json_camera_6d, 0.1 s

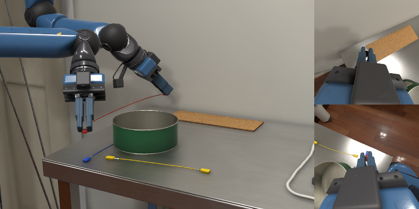R -162 46 1028, 7 88 -47, -100 4 -8, 10. L 26 -46 1345, 64 61 46, 41 23 -88, 10. Camera 389, -2 -96 -27
{"right": {"position": [-0.162, 0.046, 1.028], "rotation": [0.056, -0.477, -0.877, -0.996, 0.038, -0.084], "gripper": 0.010}, "left": {"position": [0.026, -0.046, 1.345], "rotation": [0.646, -0.757, 0.102, 0.411, 0.231, -0.882], "gripper": 0.010}}

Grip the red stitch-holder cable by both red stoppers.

{"right": {"position": [-0.144, 0.025, 1.020], "rotation": [0.206, -0.521, -0.828, -0.950, 0.097, -0.298], "gripper": 0.000}, "left": {"position": [0.031, -0.061, 1.318], "rotation": [0.666, -0.745, -0.041, 0.221, 0.249, -0.943], "gripper": 0.000}}
